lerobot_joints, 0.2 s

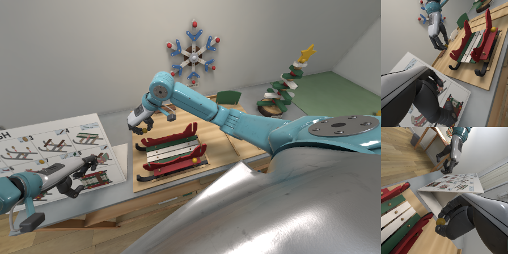R joints 46 23 -38 106 55 -83 -28, 477 -67 174, 18 -4 -98, 25 97 0, 16, tips 15 31 124, 24 62 126, 6 62 125. L joints 69 61 -79 130 57 -55 28, 398 157 166, 0 -1 -100, -70 71 0, 27, tips 16 -18 107, 16 -76 108, 6 -43 74. Torso joints 365. Base. Head -35 52. Camera 111 -43 594, 51 -35 -79, -57 -82 0
{"right_j1.pos": 45.6, "right_j2.pos": 22.5, "right_j3.pos": -38.2, "right_j4.pos": 105.8, "right_j5.pos": 55.2, "right_j6.pos": -83.1, "right_j7.pos": -27.7, "right_grip.pos": 17, "right_thumb_x.pos": 15.0, "right_thumb_y.pos": 31.3, "right_thumb_z.pos": 124.2, "right_index_x.pos": 23.8, "right_index_y.pos": 61.9, "right_index_z.pos": 126.1, "right_middle_x.pos": 6.1, "right_middle_y.pos": 62.5, "right_middle_z.pos": 124.7, "left_j1.pos": 69.0, "left_j2.pos": 61.1, "left_j3.pos": -79.1, "left_j4.pos": 130.0, "left_j5.pos": 56.9, "left_j6.pos": -54.7, "left_j7.pos": 28.1, "left_grip.pos": 28, "left_thumb_x.pos": 16.5, "left_thumb_y.pos": -18.0, "left_thumb_z.pos": 106.5, "left_index_x.pos": 16.5, "left_index_y.pos": -76.4, "left_index_z.pos": 107.9, "left_middle_x.pos": 6.1, "left_middle_y.pos": -43.4, "left_middle_z.pos": 74.0, "t1.pos": 364.7, "forward.pos": 0.0, "left.pos": 0.0, "turn_left.pos": 0.0, "pan.pos": -34.8, "tilt.pos": 52.0}

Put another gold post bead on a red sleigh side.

{"right_j1.pos": 41.5, "right_j2.pos": 24.6, "right_j3.pos": -39.6, "right_j4.pos": 116.9, "right_j5.pos": 55.5, "right_j6.pos": -85.8, "right_j7.pos": -23.7, "right_grip.pos": 1, "right_thumb_x.pos": 16.0, "right_thumb_y.pos": 37.4, "right_thumb_z.pos": 122.8, "right_index_x.pos": 23.0, "right_index_y.pos": 57.5, "right_index_z.pos": 124.9, "right_middle_x.pos": 6.5, "right_middle_y.pos": 61.7, "right_middle_z.pos": 124.3, "left_j1.pos": 69.0, "left_j2.pos": 61.1, "left_j3.pos": -79.1, "left_j4.pos": 130.0, "left_j5.pos": 56.9, "left_j6.pos": -54.8, "left_j7.pos": 28.1, "left_grip.pos": 28, "left_thumb_x.pos": 16.2, "left_thumb_y.pos": -17.6, "left_thumb_z.pos": 107.2, "left_index_x.pos": 15.7, "left_index_y.pos": -76.8, "left_index_z.pos": 107.9, "left_middle_x.pos": 6.1, "left_middle_y.pos": -43.5, "left_middle_z.pos": 74.1, "t1.pos": 364.7, "forward.pos": 0.0, "left.pos": 0.1, "turn_left.pos": 0.0, "pan.pos": -34.8, "tilt.pos": 52.0}
